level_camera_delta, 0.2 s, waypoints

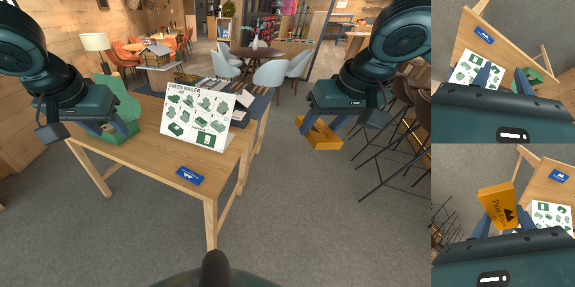R 237 215 321, 1 94 34, -100 1 0, 54. L -240 216 314, 0 90 43, -100 0 0, 50. Base. Head 0 39. Camera 589, 0 63 78, 100 0 0

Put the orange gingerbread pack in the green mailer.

R500500500500500500492 L500500500 B507520494 E500500
